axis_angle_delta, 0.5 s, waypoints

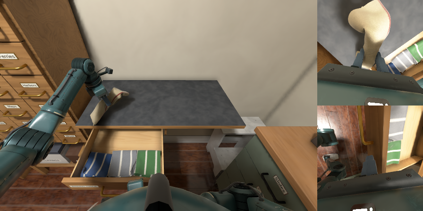R 252 74 816, 45 9 -89, 87 17 46, 0. L 612 263 958, 18 -10 -98, -79 -60 -8, 33. Base. Head 0 42. Camera 113 0 1379, 74 0 -67, 0 -100 0

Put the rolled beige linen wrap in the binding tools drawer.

right position: 0.0 0.0 0.0; rotation: 0.05 0.52 0.86 0.2; gripper: 0.4
left position: -2.8 -6.5 -0.1; rotation: 0.15 -0.15 -0.98 34.5; gripper: 3.0
base: 0.0 0.0 0.0
